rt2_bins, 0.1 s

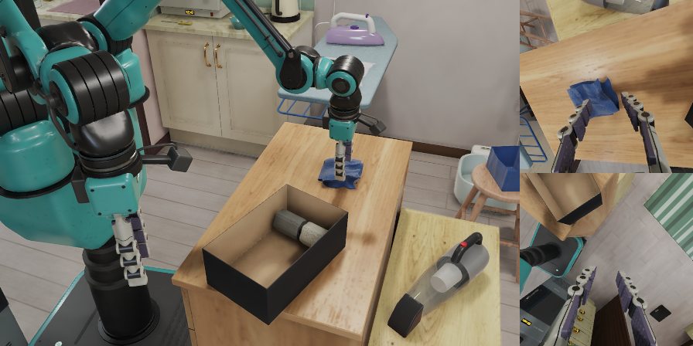R 390 -441 257, 0 1 -100, 35 -94 -1, 40. L 640 116 72, 4 19 -98, -15 -97 -20, 57. Camera 670 -848 715, -20 80 -57, 98 22 -4

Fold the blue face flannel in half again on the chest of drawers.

0 128 128 128 128 128 128 167 127 129 123 127 129 140 157
